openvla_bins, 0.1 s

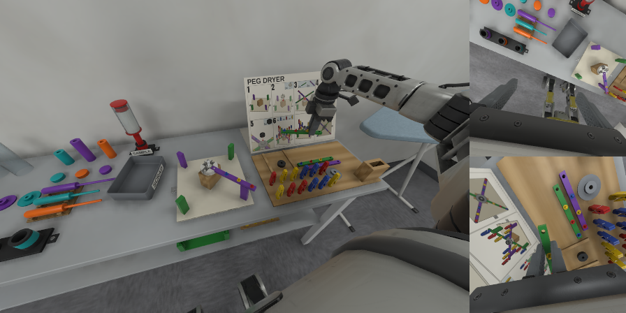R 296 -101 607, 0 70 71, -5 71 -70, 13. L -371 -97 168, 0 71 71, 91 -29 29, 110. Base. Head -24 45. Camera 475, 0 -71 -71

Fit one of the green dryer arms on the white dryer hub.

110 130 122 127 148 148 0 128 128 128 128 128 128 255 128 128 128 128 128
